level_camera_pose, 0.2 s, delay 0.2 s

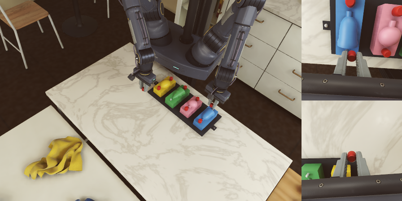R 18 1001 847, -1 100 1, -76 -1 65, 18. L 365 1002 756, 0 100 0, -70 -1 71, 18. Base. Camera 1956, 4 79 61, 100 -5 0
R504750462499600501424499565018 L591750439500600500430499571018 B500500500

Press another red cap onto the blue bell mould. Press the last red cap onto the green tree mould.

R532750455500600500428500569000 L595752439500600500429500571000
